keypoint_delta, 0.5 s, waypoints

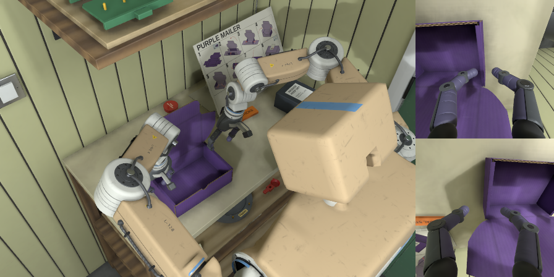R 41 932 833, -22 97 5, -76 -14 -63, 59, tips 0 -38 146, 0 38 147. L -154 952 676, -8 98 16, -79 4 -62, 26, tips 0 22 146, 0 -21 147. Base. Camera 1053, 0 74 67, 100 0 0

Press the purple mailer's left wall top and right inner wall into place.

R507520504520496515511508510t500500500i500500500 L488502491501501500508498505t500500500i500500500 B500500500
